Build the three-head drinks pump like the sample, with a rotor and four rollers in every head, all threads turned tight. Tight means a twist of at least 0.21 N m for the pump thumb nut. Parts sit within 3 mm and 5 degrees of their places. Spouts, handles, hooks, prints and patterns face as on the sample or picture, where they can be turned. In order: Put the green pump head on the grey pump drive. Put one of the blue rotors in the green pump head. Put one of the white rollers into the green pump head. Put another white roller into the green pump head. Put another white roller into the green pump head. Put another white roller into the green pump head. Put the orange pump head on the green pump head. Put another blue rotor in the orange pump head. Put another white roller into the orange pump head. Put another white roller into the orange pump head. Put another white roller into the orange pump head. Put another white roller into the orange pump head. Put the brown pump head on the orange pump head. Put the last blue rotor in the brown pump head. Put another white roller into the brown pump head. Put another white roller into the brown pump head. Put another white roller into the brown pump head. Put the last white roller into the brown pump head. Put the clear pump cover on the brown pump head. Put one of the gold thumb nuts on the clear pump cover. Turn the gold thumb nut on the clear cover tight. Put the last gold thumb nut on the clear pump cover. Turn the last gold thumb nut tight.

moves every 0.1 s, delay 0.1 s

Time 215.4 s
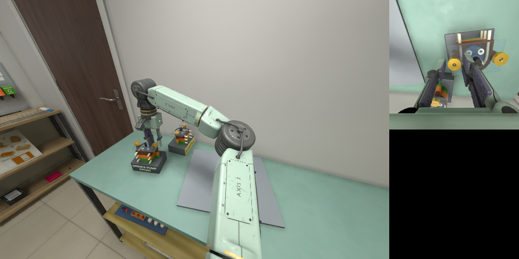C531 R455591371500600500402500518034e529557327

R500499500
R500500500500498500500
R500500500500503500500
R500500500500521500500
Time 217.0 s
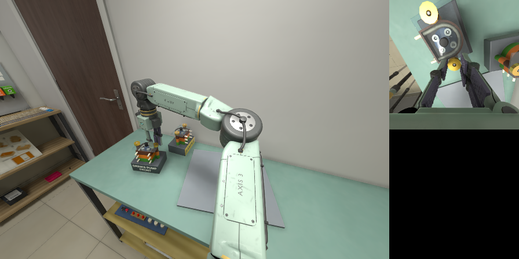C531 R455591371500600500564500577026e530546323

R501500500500556499500e500502501
R501500499500556500500
R501500499500557500500e500500500
R501500499499556500500e499501501
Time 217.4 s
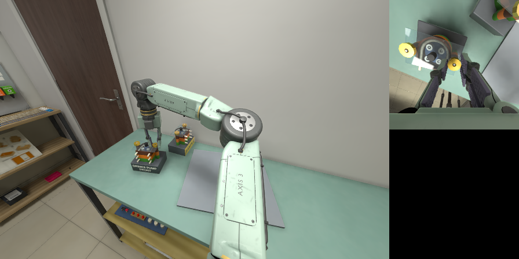C531 R455592371499600501600501505026e530546323

R501500499499557500500e499498499
R501499499499557500500e499501501
R500499499499557500500
R500499499499555500490e499502502
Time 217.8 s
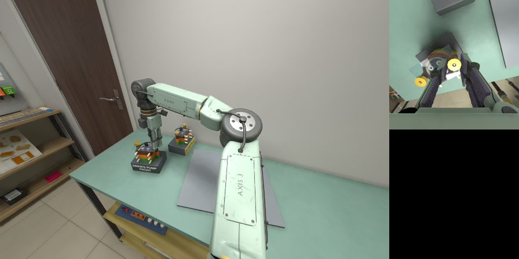C531 R455591371499600500569501428026e530546323

R500499499500556499500e499503502
R500499499500555499500
R500499499499554500500
R500499499500536500500
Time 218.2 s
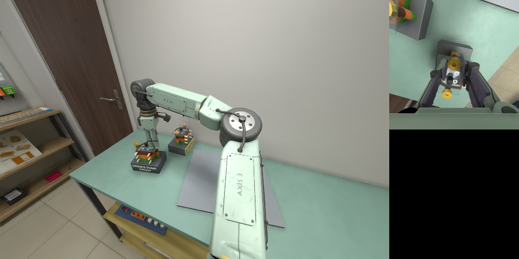C531 R455592371500600500495500400026e530545323

R500499499500514500500
hold
hold
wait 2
R500499499500500500510
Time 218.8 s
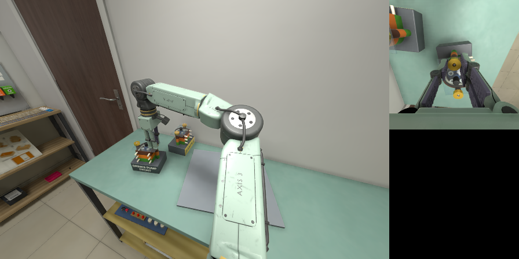C531 R455592371500600500472500404026e529543321

R500499499500500500508
hold
hold
R500501501500498500500
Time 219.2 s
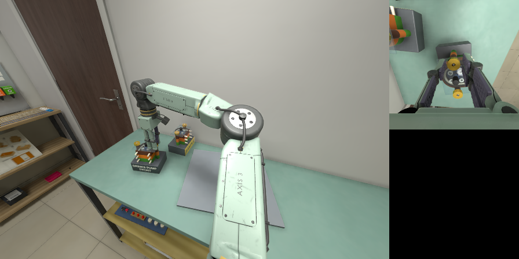C531 R455591371500600500472500404034e530543321

R500500501500481500500
R499500500500459500500
R499500500500446500500
R500500500500444500500
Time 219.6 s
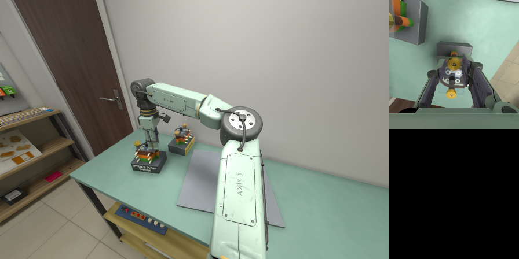C531 R455591371500600500502500400034e530545322

R500500500500443500500
R500500500500444500500
R500501500500444500500
R501500500500444500500e499514506
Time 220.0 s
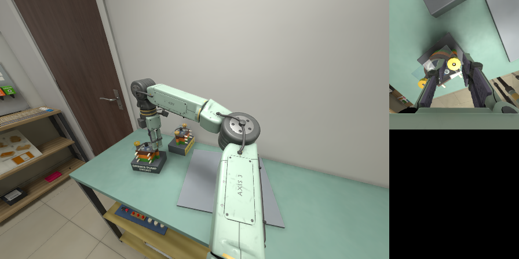C531 R455591371500600500575500434034e530550325

R500500500500444500500
R500500500500444500500
R500500500501443500500
R500501500500443499500
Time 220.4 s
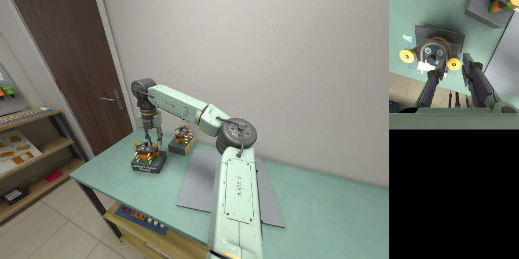C531 R455591371500600500599500511034e530555327

R500500500500444499500e499497499
R500500500500444500500
R500499500500444500500
R500500500500443500500e500499500
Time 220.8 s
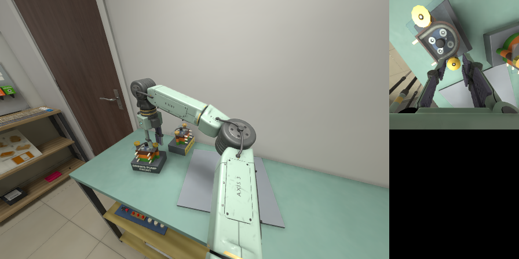C531 R455591371500600500558500581034e529555327

R500501500500444500500e501495498
R500500499500445500500
R500500500500444500500
R500500500500444500500e501497499
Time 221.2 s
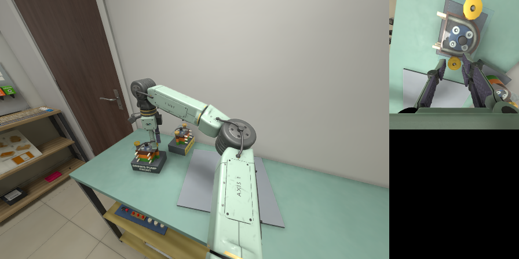C531 R455591371500600500478500597034e529556327

R500500500500444500500
R500499500500444500500
R500500500500443500500e499502501
R500501500500444500484e501494498
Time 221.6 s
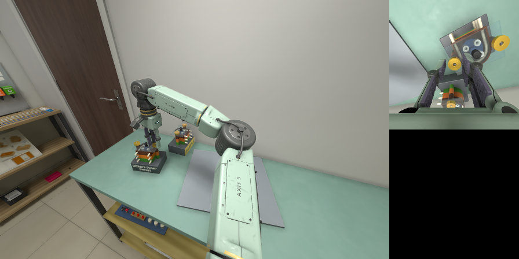C531 R455591371500600500413500549034e529557327

R500500500500463500500
R500501500500484500500
R500501500
R500501500500502500500
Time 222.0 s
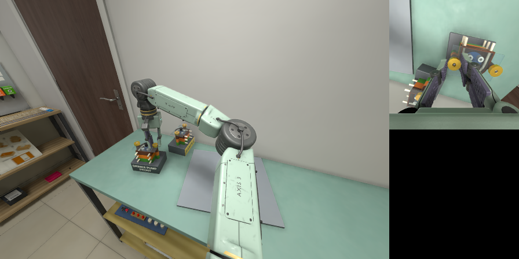C531 R455592371500600500400500496026e530555327

R500501500500520500500
R500501500500541500500
R500501500500553500500
R500501500500557500500
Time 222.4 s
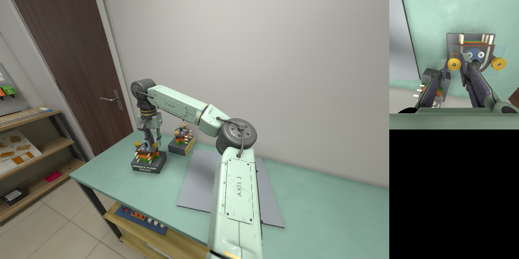C531 R455592371500600500403500524026e530554326

R500501500500557500500
R500501500500557500500
R501501500500556500500
R501501500500556500500
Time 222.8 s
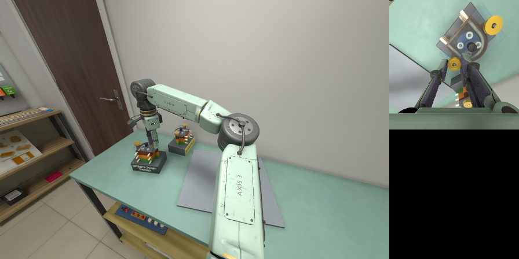C531 R455592371500600500454500589026e530549325

R501501500500556500500
R501501500500556500500e500498499
R501501500500557500500
R501501500500555500500e500501500
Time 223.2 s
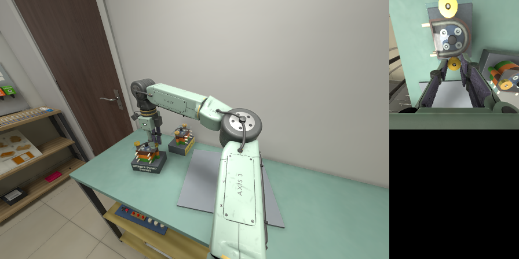C531 R455592371500600500536500593026e530546323

R501501500500556500500e500502501
R501501500499556500500e500502501
R501501499499556500500e500502501
R501500499500557500500
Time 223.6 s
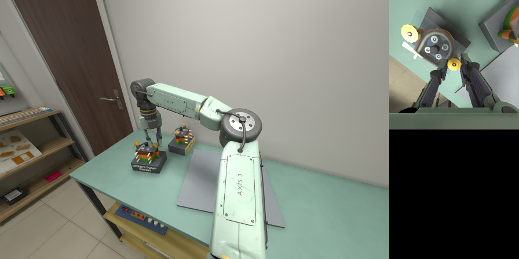C531 R455591371500600500593500538026e530546323

R500500499500556500500e500501501
R500500499500557500500e500503502
R500500499499557500500e500502501
R500500499499556500500e500502501
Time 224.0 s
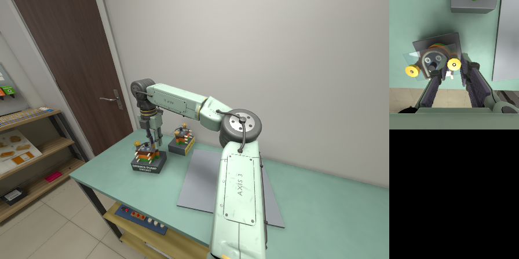C531 R455591371500600501589500455026e530546323

R500500499500557500500
R500500499500556500500
R500500499500555500500
R500500499500555500500
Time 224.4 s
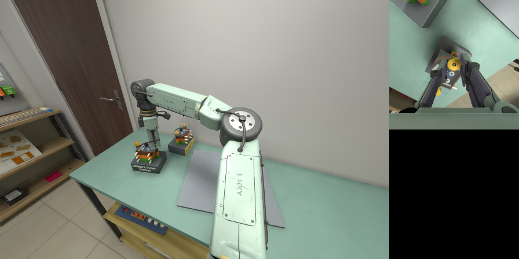C531 R455592371500600500527500404026e530544322

R500500499500537500500
R500500500500516500500
hold
hold
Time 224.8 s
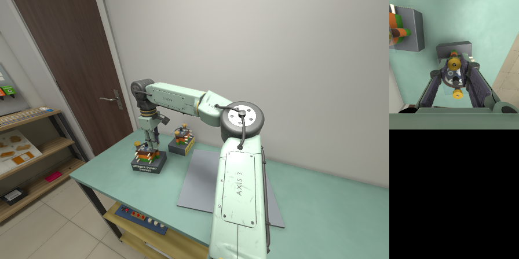C531 R455592371500600500473500404026e529540320

hold
hold
R500500500500500500510
R500500500500500500508
hold
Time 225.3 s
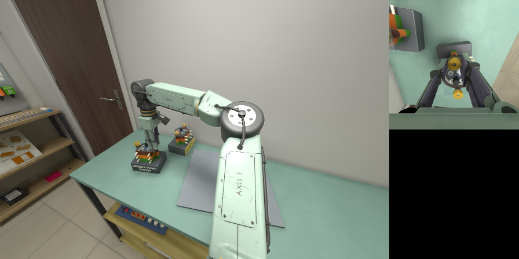C531 R455592371500600500473500404029e529540320

hold
R500500500500498500500
R500500500500481500500e501508504
R500500500500459500500
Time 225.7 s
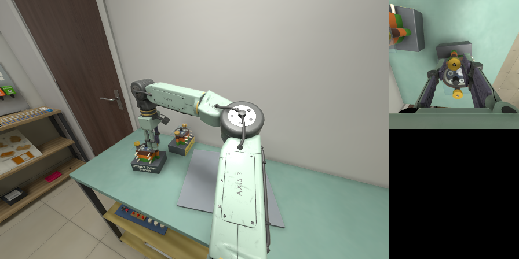C531 R455592371500600500477500403034e529540320

R500500500500448500500
R500500500500444500500
R500500500500444500500
R500501500500443500500
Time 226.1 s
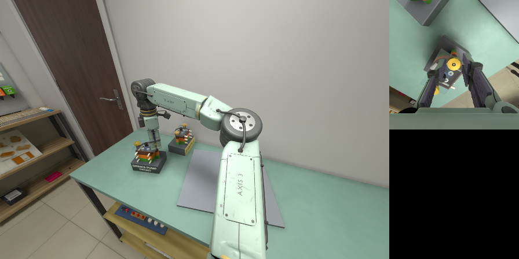C531 R455591371500600500551500414034e530545323

R500500500500443500500
R500500500500445500500
R500500500500444500500
R500501500500443500500
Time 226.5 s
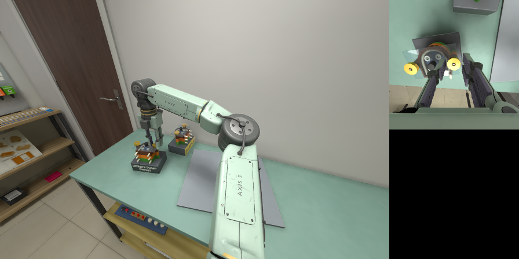C531 R455591371500600500598500481034e530550325

R500500500500444500500
R500500500500444500500
R499500500501443500500e498512505
R500500500501444500500e500503501
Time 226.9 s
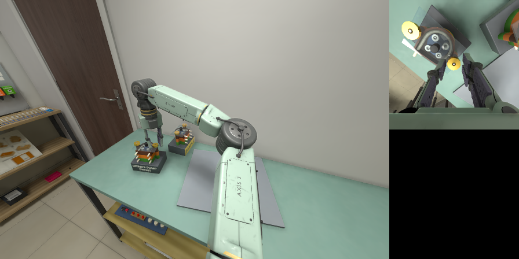C531 R455591371500600500580500560034e530555327

R500500500500444500500e500497499
R500500500500445500500
R500500500500444500500
R500500500500443500500e500497499
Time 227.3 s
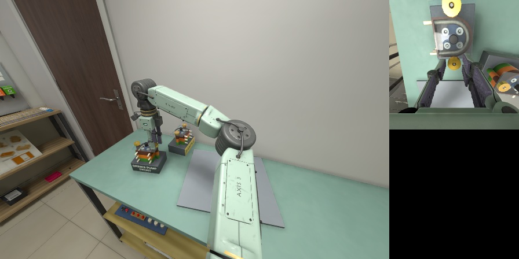C531 R455592371500600500510500600034e530556327

R500500500500443500500
R500500500501444500500
R500501500500445500500e500497499
R500500500500444499500
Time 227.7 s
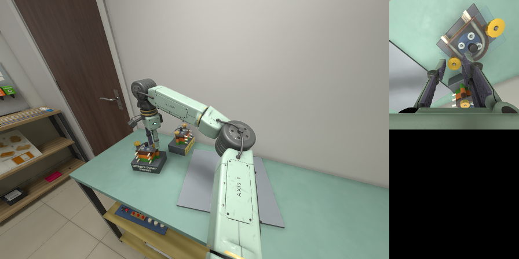C531 R455592371500600500432500574034e530557327

R500499500500443500500e500500500
R500500500500445500484
R500501500500463500500
R500501500500485500500
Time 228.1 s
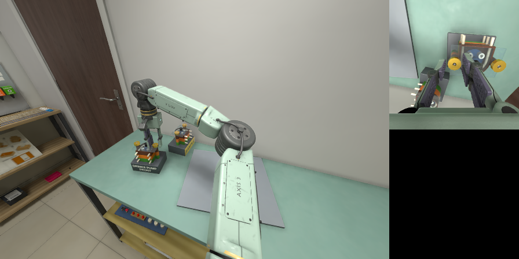C531 R455592371500600500400500502032e530557327

R500501500
R500500500500502500500
R500500500500519500500
R500500500500541500500
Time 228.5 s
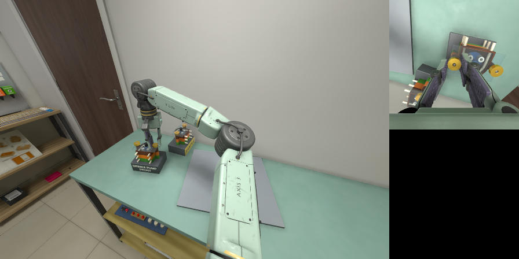C531 R455592371500600500400500500026e529557328

R500500500500554500490
R500500500500556500500
R500500500500556500500
R500500500500557500500
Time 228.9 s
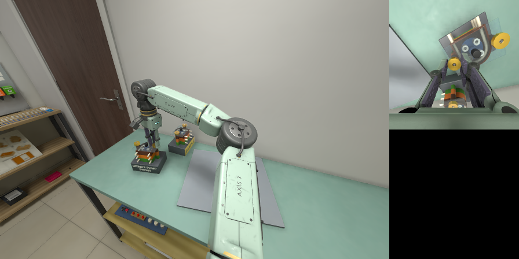C531 R455592371500600500428500570026e530554326

R500500500500557500500
R500500500500555500500
R500500500500556500500
R500500500500557500500
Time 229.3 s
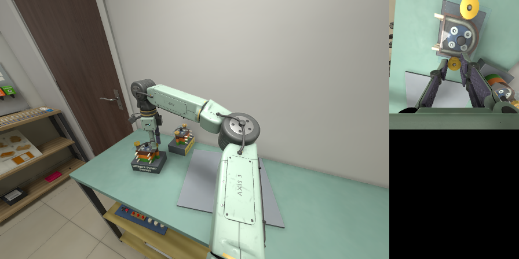C531 R455592371500600500504500600026e530549324

R501500500500556500500e500493497
R501500500500556500500e500500500
R501500500500556500500
R500500500500556500500e500501500
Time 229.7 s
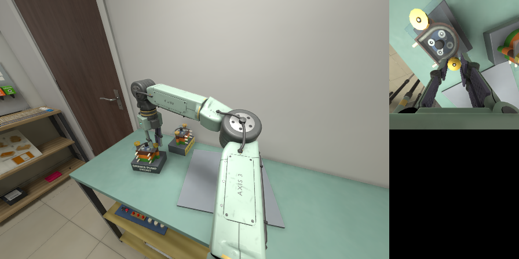C531 R455592371500600500577500563026e530546323

R501500500500556500500e500502501
R501500500500557500500
R501500500500557500500e501501500
R501500499500557500500
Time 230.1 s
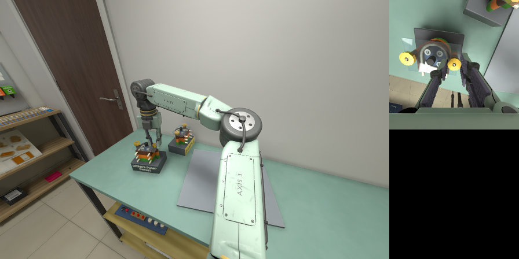C531 R455592371500600500599500486026e530545323

R501500499500557500500e501503501
R500500499500556500500e501503501
R500500499500556501500
R500500499500557501500e501501500
